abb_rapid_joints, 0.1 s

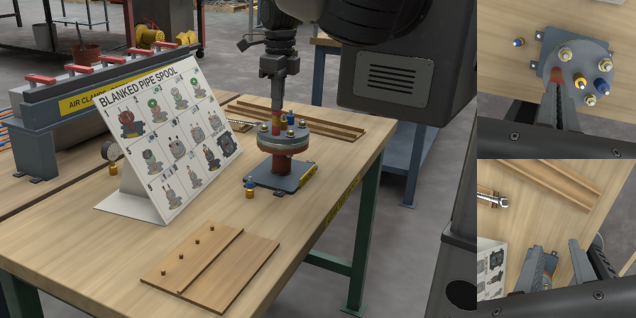R joints 132 47 -124 126 -73 21 33, 424 -329 319, 0 0 -100, -75 -66 0, 32. L joints 105 -5 -105 116 -69 6 40, 365 -13 204, 1 0 -100, 16 -99 0, 3. Torso joints 814. Base. Camera -185 849 541, 55 -72 -42, -79 -61 0
T_ROB_R: MoveAbsJ [131.9,47.3,-123.7,126.5,-72.9,21.2,32.9], vmax, fine, tool0;
T_ROB_R: g_MoveTo 32.4;
T_ROB_L: MoveAbsJ [105.0,-5.0,-105.0,116.4,-69.0,6.0,39.5], vmax, fine, tool0;
T_ROB_L: g_MoveTo 3.0;
Set_torso [813.8];
Set_base [0.0,0.0,0.0];

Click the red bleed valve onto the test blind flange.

T_ROB_R: MoveAbsJ [132.0,47.1,-123.7,125.9,-73.1,21.6,32.4], vmax, fine, tool0;
T_ROB_L: MoveAbsJ [104.0,-5.1,-105.8,116.0,-68.7,5.4,39.1], vmax, fine, tool0;
T_ROB_L: g_MoveTo 6.5;
Set_torso [812.2];
Set_base [0.1,0.0,0.0];
